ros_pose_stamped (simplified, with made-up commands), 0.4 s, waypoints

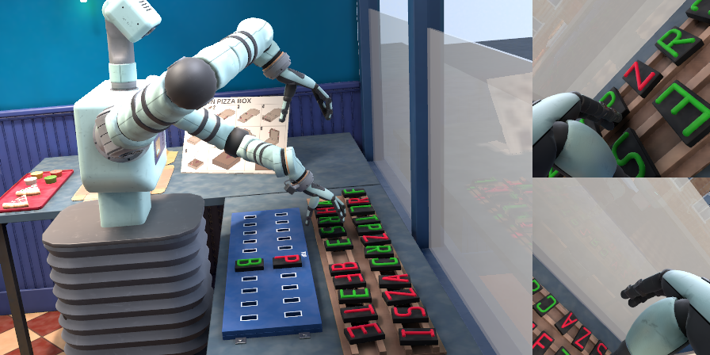R 440 -177 427, 0 0 -100, 100 0 0, 81, tips 13 -10 103, 18 89 104, 3 90 105. L 495 94 68, 0 0 -100, -100 -5 0, 81, tips 13 9 104, 18 -88 105, 3 -88 105. Base. Camera 349 -1604 743, 0 95 -30, 100 -2 -8
right_pose: {position: {x: 0.4402, y: -0.1767, z: 0.4267}, orientation: {x: 0.707, y: 0.707, z: 0.000, w: 0.000}}
right_gripper: {position: 0.0806}
right_thumb: {thumb_x: 0.0126, thumb_y: -0.0103, thumb_z: 0.1033}
right_index: {index_x: 0.0178, index_y: 0.0890, index_z: 0.1043}
right_middle: {middle_x: 0.0034, middle_y: 0.0896, middle_z: 0.1053}
left_pose: {position: {x: 0.4947, y: 0.0938, z: 0.0681}, orientation: {x: -0.726, y: 0.688, z: -0.001, w: 0.001}}
left_gripper: {position: 0.0806}
left_thumb: {thumb_x: 0.0130, thumb_y: 0.0091, thumb_z: 0.1036}
left_index: {index_x: 0.0176, index_y: -0.0879, index_z: 0.1046}
left_middle: {middle_x: 0.0031, middle_y: -0.0884, middle_z: 0.1048}
base: {forward: 0.0000, left: 0.0000, turn_left: 0.000}

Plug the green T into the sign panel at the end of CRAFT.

right_pose: {position: {x: 0.4401, y: -0.1767, z: 0.4267}, orientation: {x: 0.707, y: 0.707, z: 0.000, w: 0.000}}
left_pose: {position: {x: 0.6223, y: 0.1835, z: 0.0588}, orientation: {x: -0.738, y: 0.675, z: -0.003, w: 0.002}}
left_thumb: {thumb_x: 0.0131, thumb_y: 0.0091, thumb_z: 0.1036}
left_index: {index_x: 0.0176, index_y: -0.0878, index_z: 0.1047}
left_middle: {middle_x: 0.0031, middle_y: -0.0879, middle_z: 0.1047}
base: {forward: -0.0001, left: 0.0001, turn_left: 0.000}
